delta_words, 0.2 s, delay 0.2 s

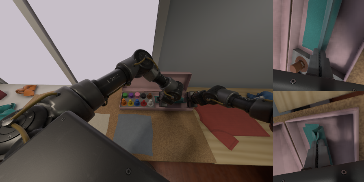R 398 601 453, 1 84 54, -2 54 -84, 2. L 194 602 458, 2 84 54, -2 54 -84, 2. Base. Head 30 47. Camera 1460, 0 73 68, 100 0 0

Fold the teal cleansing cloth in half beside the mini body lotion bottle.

R down 17 near 17 tipaway 0 close 2 L down 16 near 17 tipaway 0 open 2 B500500500 E500501
